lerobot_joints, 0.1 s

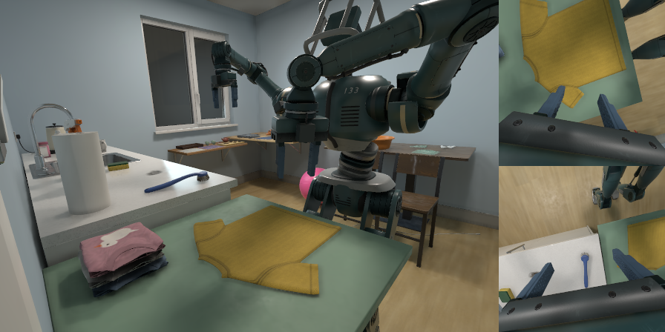R joints 21 126 3 114 132 -99 21, 282 -389 1206, 0 0 -100, 0 100 0, 110. L joints 124 25 -126 91 -51 68 -75, 482 105 1042, -4 -12 -99, -83 56 -3, 62. Torso joints 403. Base. Camera 918 419 1182, -66 -71 -23, -72 69 -5
{"right_j1.pos": 21.5, "right_j2.pos": 126.0, "right_j3.pos": 2.9, "right_j4.pos": 113.5, "right_j5.pos": 132.1, "right_j6.pos": -98.6, "right_j7.pos": 20.8, "right_grip.pos": 100, "left_j1.pos": 124.2, "left_j2.pos": 24.6, "left_j3.pos": -126.3, "left_j4.pos": 90.9, "left_j5.pos": -51.4, "left_j6.pos": 68.3, "left_j7.pos": -75.4, "left_grip.pos": 56, "t1.pos": 403.2, "forward.pos": 0.0, "left.pos": 0.0, "turn_left.pos": 0.0}

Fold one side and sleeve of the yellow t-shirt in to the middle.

{"right_j1.pos": 21.5, "right_j2.pos": 126.0, "right_j3.pos": 2.8, "right_j4.pos": 113.6, "right_j5.pos": 132.1, "right_j6.pos": -98.6, "right_j7.pos": 20.8, "right_grip.pos": 100, "left_j1.pos": 117.1, "left_j2.pos": 27.6, "left_j3.pos": -126.0, "left_j4.pos": 87.3, "left_j5.pos": -56.3, "left_j6.pos": 66.4, "left_j7.pos": -69.8, "left_grip.pos": 51, "t1.pos": 403.4, "forward.pos": 0.0, "left.pos": 0.0, "turn_left.pos": 0.0}
